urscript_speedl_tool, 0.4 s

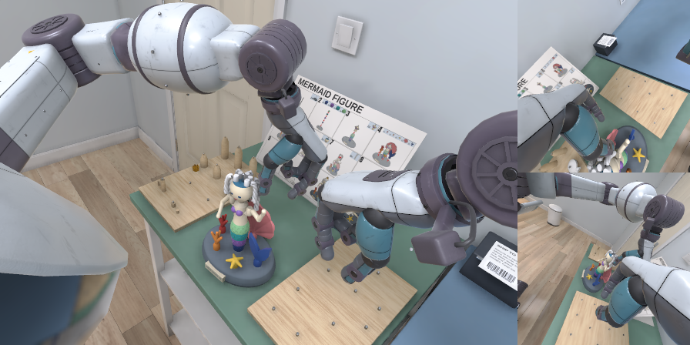R 134 337 268, 1 100 -2, -52 2 86, 8, tips 21 38 153, 23 78 155, 9 54 92. L 73 394 473, -32 94 -11, -90 -34 -29, 26, tips 22 -26 153, 22 -91 155, 9 -54 93. Camera 609, 5 60 80, 100 -8 0

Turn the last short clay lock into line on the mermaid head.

speedl(in_tool([0.000, 0.000, 0.000, 0.00, 0.00, 0.00]), a=5) # right
rq_move(239) # right
set_thumb([0.000, 0.000, 0.000]) # right
set_index([0.000, 0.000, 0.000]) # right
set_middle([0.000, 0.000, 0.000]) # right
speedl(in_tool([0.002, 0.005, 0.001, 0.00, 0.00, 0.00]), a=5) # left
rq_move(196) # left
set_thumb([-0.002, 0.003, -0.001]) # left
set_index([0.000, 0.000, 0.000]) # left
set_middle([0.000, 0.000, 0.000]) # left
